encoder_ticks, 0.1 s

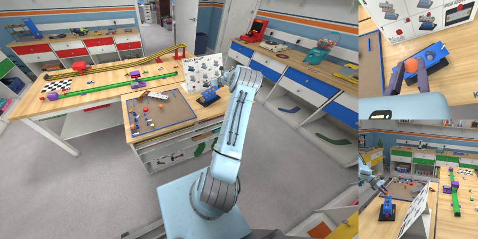R joints 43 52 8 71 -114 -30 -77, 705 -408 178, 77 -4 -63, -4 -100 1, 28. Torso joints 473. Base. Camera 13 157 698, 62 -24 -75, -35 -93 0
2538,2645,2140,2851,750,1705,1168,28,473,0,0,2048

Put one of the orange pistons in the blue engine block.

2535,2650,2139,2845,750,1706,1169,0,473,0,0,2048
